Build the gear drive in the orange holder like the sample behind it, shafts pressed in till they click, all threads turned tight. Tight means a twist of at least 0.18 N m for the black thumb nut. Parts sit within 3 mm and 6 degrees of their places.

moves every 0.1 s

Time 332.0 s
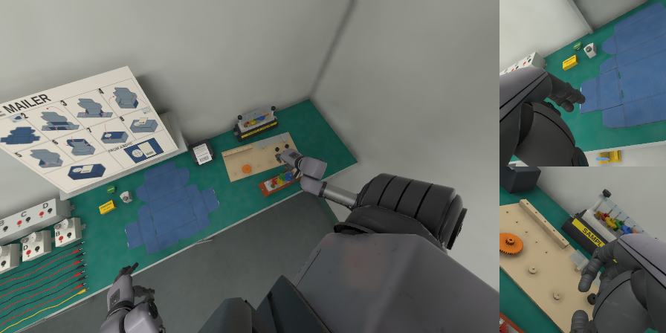C569 R543696329495600506444493583011t516528608i522564610m505544574r489540566l473538560e620630256 L402682208500600500574500433096t515512623i526395624m505394625r484394622l460398603e478644135

Rt499482515i502525516m500509532
Rt500469514i503534512m500538546
Rt501469507i503528504m500559537
Rt501478501i501514499m500545519
Ri501506499m500526502
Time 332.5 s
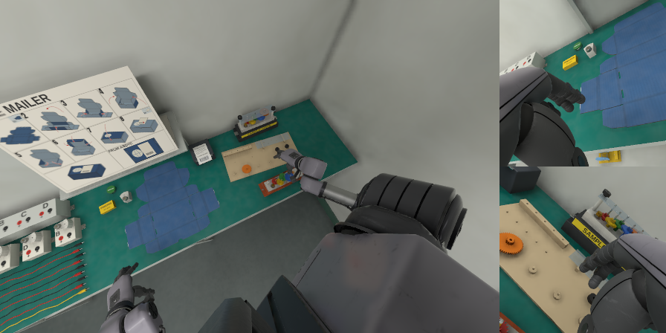C569 R543696329495600506444493583091t515493624i526603625m505595626r489540566l473538560e620630256 L402682208500600500574500433096t515512623i526395624m505394625r484394622l460398603e478644135

Rt500495499m500511499
hold
R499500500t499504501i500499500m500497500
R492502501t500509501i500496500m500491500
R483506503499502500500t500511501i499494500m500488500
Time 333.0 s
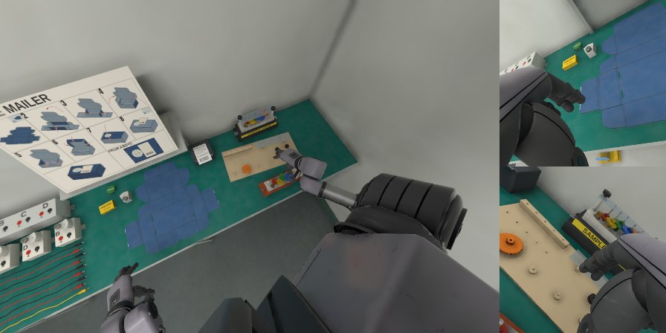C569 R542696329495600506444493583092t515493624i525600626m505600625r489540566l473538560e619631255 L402682208500600500574500433096t515512623i526395624m505394625r484394622l460398603e478644135

R468511505498504499500t500510500i499493499m500489500
R456514507498505499500t500510500i499494499m500495500
R449515507498505498500t500504500i499493499m500495500
R448516507498506498500t500504500i500496500m500496500
R447518507498507498500i500496500
